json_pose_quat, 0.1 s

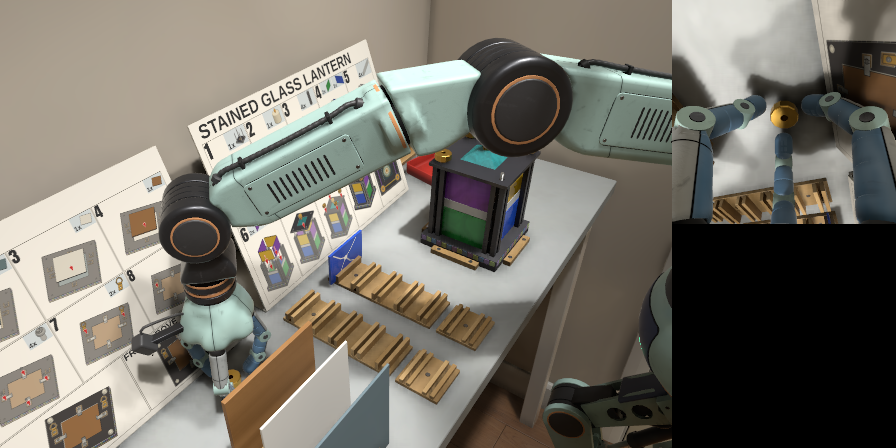R 529 405 802, 0 0 -100, 54 -84 0, 38, tips 0 -27 146, 23 13 146, -24 13 147. Base. Camera 158 774 1396, 39 -71 -58, -89 -46 -3
{"arm": {"position": [0.529, 0.405, 0.802], "rotation": [0.001, 0.959, 0.282, -0.002], "gripper": 0.038, "thumb": [0.000, -0.027, 0.146], "index": [0.023, 0.013, 0.146], "middle": [-0.024, 0.013, 0.147]}, "base": [0.000, 0.000, 0.000]}

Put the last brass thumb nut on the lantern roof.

{"arm": {"position": [0.530, 0.404, 0.798], "rotation": [0.000, 0.959, 0.282, -0.001], "thumb": [0.000, -0.027, 0.147], "index": [0.024, 0.013, 0.147]}}
